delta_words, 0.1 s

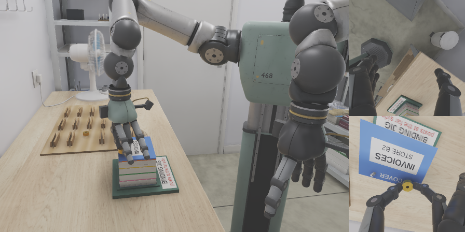R -138 359 707, 0 100 0, 56 0 -83, 18, tips 0 -17 145, 23 104 128, 0 19 146, -23 104 128. L 229 308 437, -1 100 -1, -74 -2 -67, 126, tips 0 73 145, 23 -71 147, 0 -71 147, -23 -71 147. Base. Camera 485, 1 34 94, 100 -3 0

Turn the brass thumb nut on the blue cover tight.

R up 1 near 2 cw 29 close 15t500514495i500500501m500487495r500500500 L right 0 close 1t500500500i500500500m500501500r500500500 B500500500
